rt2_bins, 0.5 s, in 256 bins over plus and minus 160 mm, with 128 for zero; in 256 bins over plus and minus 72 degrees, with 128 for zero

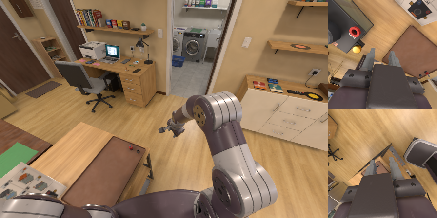R 461 -129 1058, 31 4 -95, -84 -46 -29, 40. L 114 536 995, -1 -1 -100, 99 -16 -1, 42. Base. Camera 22 -9 1687, 72 -10 -69, -14 -99 0

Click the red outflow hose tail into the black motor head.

0 128 128 128 128 128 128 146 211 60 102 128 128 86 142 128 128 128
